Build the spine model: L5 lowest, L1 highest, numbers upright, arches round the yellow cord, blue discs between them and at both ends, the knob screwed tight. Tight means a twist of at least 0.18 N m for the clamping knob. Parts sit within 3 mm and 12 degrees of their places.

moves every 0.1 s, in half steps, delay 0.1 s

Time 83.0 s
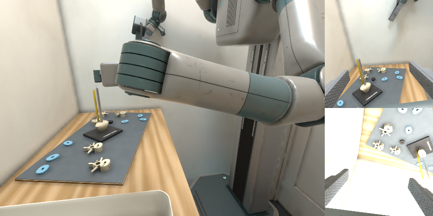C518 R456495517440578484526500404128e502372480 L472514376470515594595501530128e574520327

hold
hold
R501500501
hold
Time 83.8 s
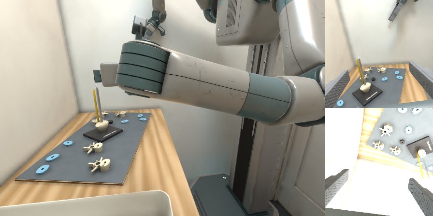C518 R456495517440578484526500404128e502370483 L472514376470515594595501530128e574520327

B501517500
B502532500
B503543500
B503549500
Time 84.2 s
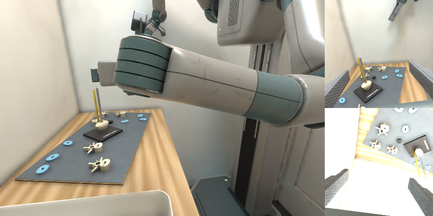C518 R457495507440578483526499404128e503370472 L472514366470515594595501530128e575520316

B503547500
B502538500
L501494513 B501523500
hold
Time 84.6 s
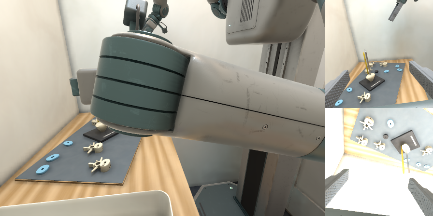C518 R458494487440579485526501404128e504370456 L474515346470514594595500530128e577520299

hold
hold
hold
hold
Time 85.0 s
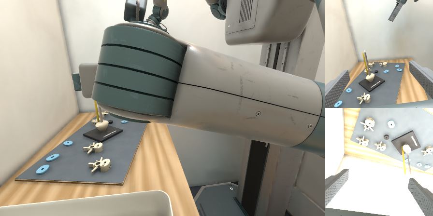C518 R458495492440578483526499403128e504370457 L474514351471515594595501530128e576520300

hold
hold
hold
hold
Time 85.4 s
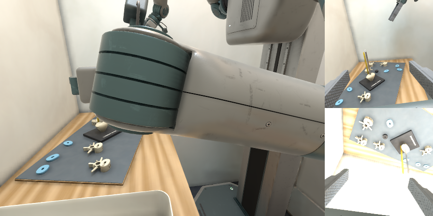C518 R458494489440579484526500404128e505370456 L474514348470515594595500530128e577520300

hold
hold
hold
hold
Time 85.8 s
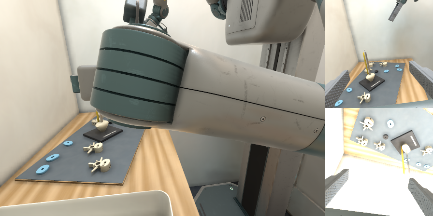C518 R458495490440579484526500403128e505370456 L474514349470515594595501530128e577520300

R513522499503494497500 L506510506493500499500
R523548497506488494500 L508522511487498496500
R540584494509478489500 L511538514480496494500
R552608490511472486500 L514546514477496494497
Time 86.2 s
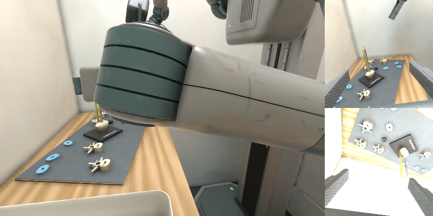C518 R461501489443581483532502405128e500376455 L475517350470521593595501531128e578519299

R565622489511466483500 L516552513475496491500
R572626487511464483500 L516552513473496493491
R579622489510464484500 L516552513472494491500
R583620490510464484500 L517552514473494493486
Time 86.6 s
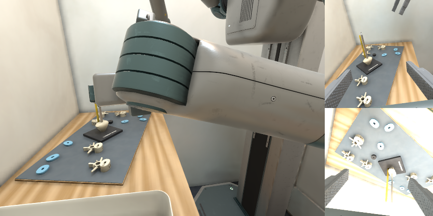C518 R472522486456587478551504414128e488395454 L477527351469536588594501533117e582518296

R591616492509464486500 L517552514473496490500
R593612492506462486500 L518552513473496490482
R596608492506462486500 L516552513473496490500
R599604494504462487500 L517552511473494490486
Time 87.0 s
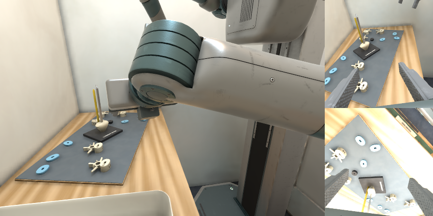C518 R487542485468591474568503427128e481418453 L479536353469551580593501536085e584516294

R605600495503464489500 L517552511475496489500
R607594495500464489500 L517552511475494489492e499500501
R610590495500464489500 L518550513475496489500
R615586496499464490500 L518550513473496490497
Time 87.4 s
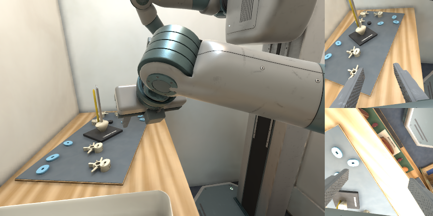C518 R505558483480593469583499444128e478441453 L482545355470564571592500538063e585516293

R619582497497464492500 L517550511473496490500
R622578497496464493500 L518550510475494489500
R623572496496464493500 L518550510475494489500
R626568496493466493500 L518548510475494489500
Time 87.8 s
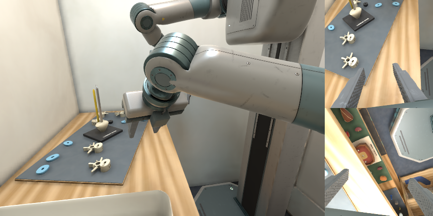C518 R524572482492593465592494462128e481465453 L485554357473576560591500541060e584516294

R630562497492466494500 L516544510477496489500
R633556500492466494500 L513536510482496490500
R634552499490466496500e562628500 L510522507489498494500
R636546497490468496500
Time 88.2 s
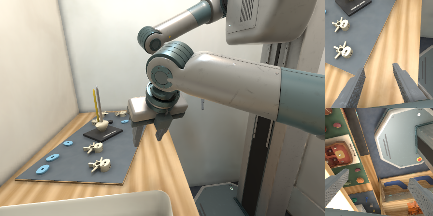C518 R546582482502592460598490482128e490488455 L487561358476583550590500543060e582517295

R639540497489470497500 L504502501
R640534499487470499500
R643528499486470500500
R640522499484472499500
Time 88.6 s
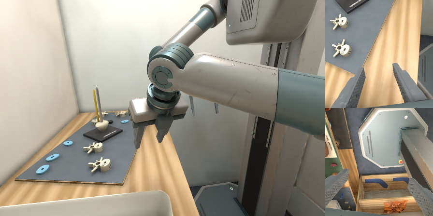C518 R570588481511588455599488501128e503508456 L487561358476584549590500543060e582517295

R620516499486476500500
R593510500489482500500
R558504502
hold
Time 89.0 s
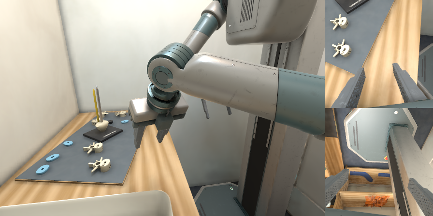C518 R587591481516585450598489513128e515520458 L487561358476584549590500543060e582517295

hold
hold
R501500501
hold
hold
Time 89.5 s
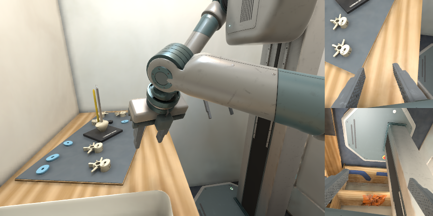C518 R588591481517585450598488513128e516521458 L487561358476584550590500543060e582517295

hold
R503500503 L503496503
R503500503500498500500
hold
L501496504
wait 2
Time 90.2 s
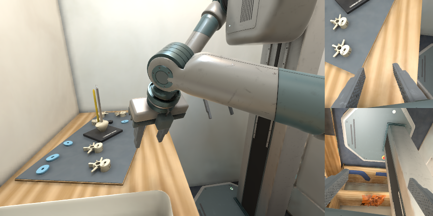C518 R588591481517585450598488514128e516521458 L487561358476584549590500543060e582517295

hold
B500500498
B501500491
B501500480
B502500470
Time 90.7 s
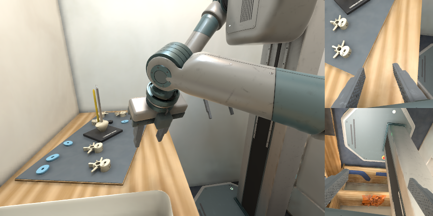C518 R589591481516585450599488513128e516521460 L486561360477584550591500541060e578517296

B503500460
L503498503 B503500451
B503501443
R503500503 B504501436
